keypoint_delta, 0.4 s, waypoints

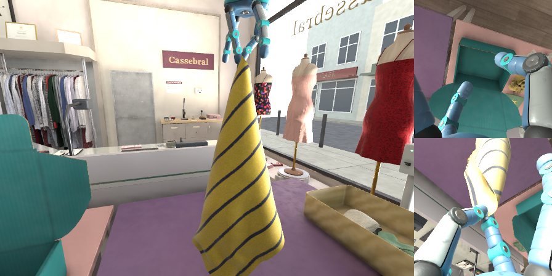R 70 -88 390, -5 99 13, -94 0 -34, 0, tips 0 -2 123, 75 0 121, 0 4 127, -75 0 122. L -319 -43 -1, -1 100 1, -18 0 -98, 40, tips 0 27 123, 95 0 109, 0 -27 123, -96 0 108. Base. Head -20 12. Camera 1259, 0 21 98, 100 0 0

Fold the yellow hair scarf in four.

R500504501498498506504500495t500525480i500500500m500457464r500500499 L500500500500500505499500496t500500500i500500500m500500500r500500500 B500500500 E498501
